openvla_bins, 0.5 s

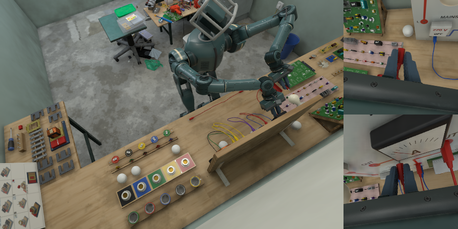R 574 4 967, 52 76 39, -83 55 5, 13. L 669 -166 1042, 60 70 38, -79 57 19, 13. Base. Camera 1145, -8 -48 -88

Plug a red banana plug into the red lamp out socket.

136 142 120 128 128 128 1 128 128 128 128 128 128 0 128 128 128
